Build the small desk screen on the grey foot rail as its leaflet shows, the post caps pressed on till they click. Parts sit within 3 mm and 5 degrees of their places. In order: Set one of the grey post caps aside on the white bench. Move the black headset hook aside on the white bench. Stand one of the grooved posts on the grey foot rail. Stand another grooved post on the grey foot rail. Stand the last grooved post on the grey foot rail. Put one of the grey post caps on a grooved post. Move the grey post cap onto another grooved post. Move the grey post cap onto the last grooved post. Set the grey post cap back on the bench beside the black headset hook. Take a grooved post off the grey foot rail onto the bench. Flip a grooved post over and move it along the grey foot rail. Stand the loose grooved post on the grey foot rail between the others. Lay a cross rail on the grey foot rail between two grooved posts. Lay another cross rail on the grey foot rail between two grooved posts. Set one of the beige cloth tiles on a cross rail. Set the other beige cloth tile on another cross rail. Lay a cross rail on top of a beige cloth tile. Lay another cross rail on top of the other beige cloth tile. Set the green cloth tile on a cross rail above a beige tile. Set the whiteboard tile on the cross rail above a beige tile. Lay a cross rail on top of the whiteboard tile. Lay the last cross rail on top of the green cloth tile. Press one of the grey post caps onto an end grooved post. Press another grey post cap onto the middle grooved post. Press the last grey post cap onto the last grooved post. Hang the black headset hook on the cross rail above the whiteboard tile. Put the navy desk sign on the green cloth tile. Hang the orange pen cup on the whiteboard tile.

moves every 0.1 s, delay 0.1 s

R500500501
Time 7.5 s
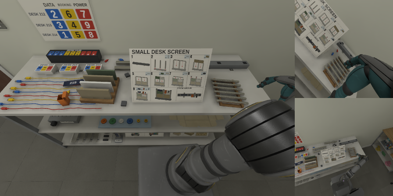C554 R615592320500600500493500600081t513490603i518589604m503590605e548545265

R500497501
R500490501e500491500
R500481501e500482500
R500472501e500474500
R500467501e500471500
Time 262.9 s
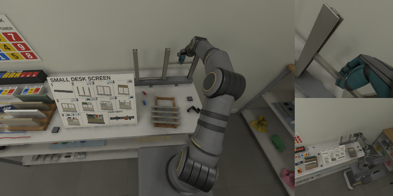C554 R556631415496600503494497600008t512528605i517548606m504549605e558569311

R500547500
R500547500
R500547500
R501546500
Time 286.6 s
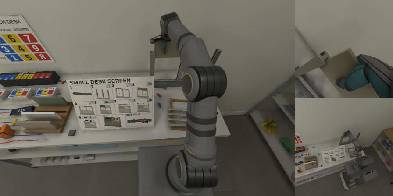C554 R526605406516599499491503600008t513528604i518549605m504549605e538559304

R501537500500501500500
R501543500
R500546500
R500548500
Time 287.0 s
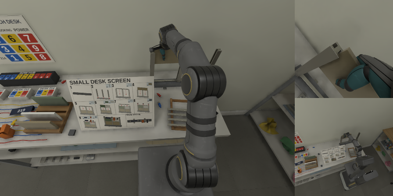C554 R526615406516599499491503600008t512528604i518549605m504549605e538559304

R501549500
R501549500
R501550500
R500550500
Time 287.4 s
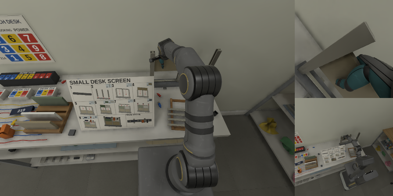C554 R526633407516599499492503600008t512528604i518549605m504549605e537562307

R500549499
R501543500
R500536500
R501527500
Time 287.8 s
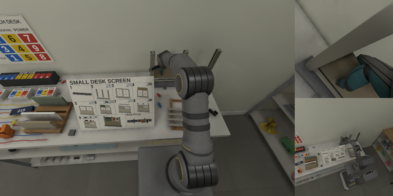C554 R526647407516599499492503600008t512528604i518549605m504549605e535566311

R500519499
R501511499
hold
R501502500t501508498
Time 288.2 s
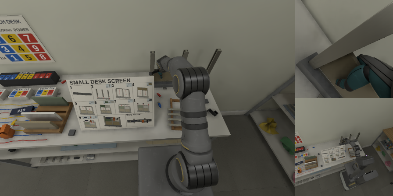C554 R526652406516599499492503600008t512528604i518549605m504549605e534568312

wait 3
Rt501506498i500496499m500498499
Rt500502500i500499500m500499500
Rt500499500i500501500m500501500
Rt500499500i500501500m500501500
Rt500498500i500502500m500502500
Rt500497500i500503500m500503500
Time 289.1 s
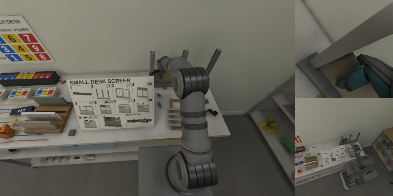C554 R526652406516599499492503600011t513527604i518550606m504551605e534568313

Rt500494500i500507500m500506500
Rt500496500
Rm500504500
hold
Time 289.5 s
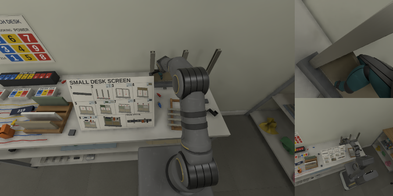C554 R526652406516599499492503600022t512522604i518557606m504556605e534568313

R500497500
R500488500
R500476500
R501466500
R501460500
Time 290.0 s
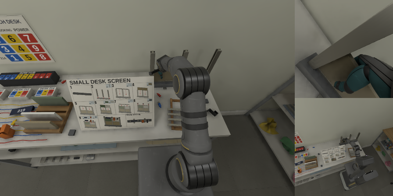C554 R526648406516599499492503600023t512522604i518557606m504557605e535566311

R501459500
R501458499i500499500
R503457498
R505455495
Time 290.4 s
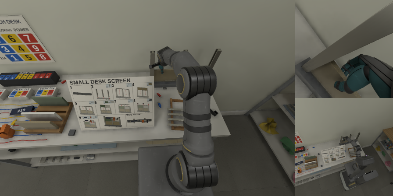C554 R526636406516599499492502600023t512522604i518557606m504557605e537562307

R510450490500501499500
R513443485
R513437481500501498500
R511433480501501498500
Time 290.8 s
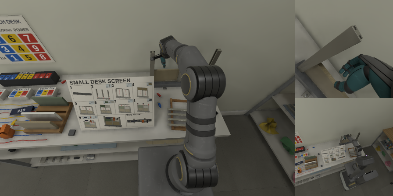C554 R529620403516599499492502600022t512522604i518556606m504557605e539557301

R505432479501501498500
R498433479500502498500
R491442481500502497500
R486454483500502497500
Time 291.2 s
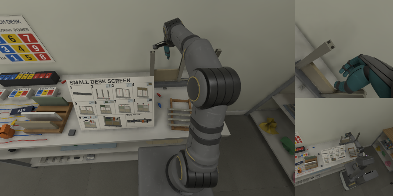C554 R530599397519598500494501600022t512522604i518556606m504557605e539552293

R488471488
hold
R497493498
hold
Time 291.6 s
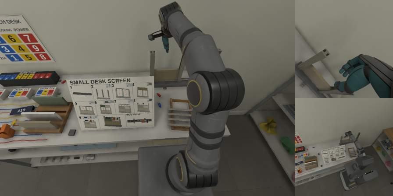C554 R527590393521598500495501600022t512522604i518556606m504557605e538551291

hold
hold
hold
B499503500
B497509500
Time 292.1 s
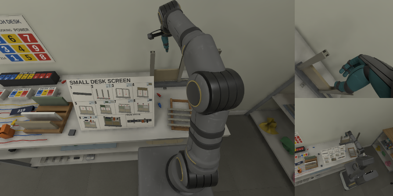C554 R526590393521598500495501600022t512522604i518556606m504557605e537551291

B494516500
B492523500
B490529499
B488535499
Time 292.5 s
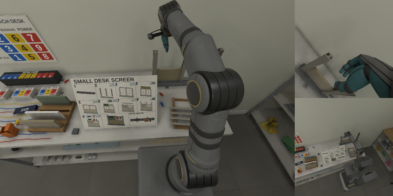C554 R526590393521598500495501600022t512522604i518556606m504557605e535551291

B485541499
B483547500
B482552500
B481556499
